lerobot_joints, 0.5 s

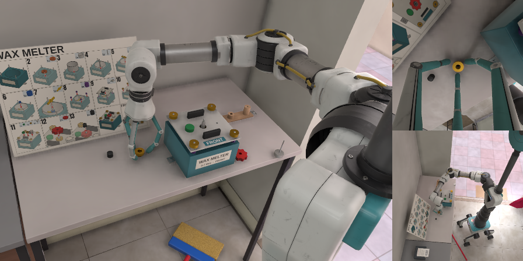R joints 83 36 -90 84 -98 83 51, 571 -123 17, 0 0 -100, -100 4 0, 42, tips 0 -27 200, 23 14 200, -24 13 200. Torso joints 317. Base. Camera 0 390 753, 45 -63 -64, -74 -66 13
{"j1.pos": 82.6, "j2.pos": 36.5, "j3.pos": -90.3, "j4.pos": 84.5, "j5.pos": -98.5, "j6.pos": 82.8, "j7.pos": 50.7, "grip.pos": 24, "thumb_x.pos": 0.0, "thumb_y.pos": -27.5, "thumb_z.pos": 199.9, "index_x.pos": 23.4, "index_y.pos": 13.6, "index_z.pos": 199.7, "middle_x.pos": -23.7, "middle_y.pos": 13.5, "middle_z.pos": 199.9, "t1.pos": 316.8, "forward.pos": 0.0, "left.pos": 0.0, "turn_left.pos": 0.0}

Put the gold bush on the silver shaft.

{"j1.pos": 82.5, "j2.pos": 36.6, "j3.pos": -90.3, "j4.pos": 84.5, "j5.pos": -98.5, "j6.pos": 82.7, "j7.pos": 50.7, "grip.pos": 7, "thumb_x.pos": 0.0, "thumb_y.pos": -16.7, "thumb_z.pos": 199.9, "index_x.pos": 14.9, "index_y.pos": 8.6, "index_z.pos": 199.7, "middle_x.pos": -15.2, "middle_y.pos": 8.4, "middle_z.pos": 199.9, "t1.pos": 316.8, "forward.pos": -0.1, "left.pos": 0.1, "turn_left.pos": 0.0}
